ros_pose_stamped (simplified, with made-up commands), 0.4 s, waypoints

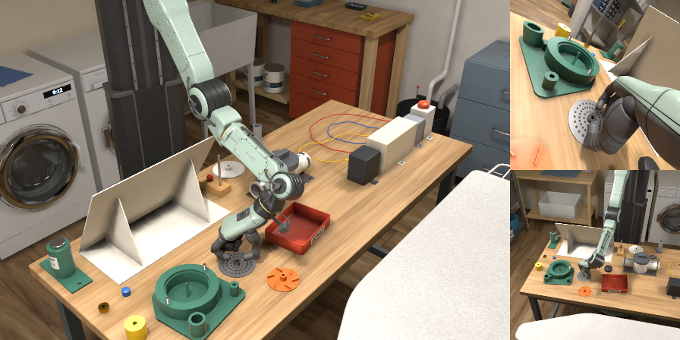R 583 -30 864, -3 -4 -100, -49 -87 5, 18, tips 22 30 129, 23 82 130, 8 52 90, -13 48 80. Base. Camera 1536 -528 1819, -73 43 -53, 51 86 -1
pose: {position: {x: 0.5828, y: -0.0303, z: 0.8640}, orientation: {x: 0.967, y: -0.252, z: -0.007, w: 0.025}}
gripper: {position: 0.0177}
thumb: {thumb_x: 0.0219, thumb_y: 0.0303, thumb_z: 0.1287}
index: {index_x: 0.0231, index_y: 0.0820, index_z: 0.1302}
middle: {middle_x: 0.0079, middle_y: 0.0523, middle_z: 0.0896}
ring: {ring_x: -0.0135, ring_y: 0.0483, ring_z: 0.0798}
base: {forward: 0.0000, left: 0.0000, turn_left: 0.000}

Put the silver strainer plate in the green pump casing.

pose: {position: {x: 0.5829, y: -0.0303, z: 0.8515}, orientation: {x: 0.968, y: -0.251, z: -0.008, w: 0.024}}
thumb: {thumb_x: 0.0218, thumb_y: 0.0301, thumb_z: 0.1288}
index: {index_x: 0.0229, index_y: 0.0818, index_z: 0.1305}
middle: {middle_x: 0.0078, middle_y: 0.0524, middle_z: 0.0903}
ring: {ring_x: -0.0135, ring_y: 0.0483, ring_z: 0.0799}
base: {forward: 0.0001, left: 0.0000, turn_left: 0.000}
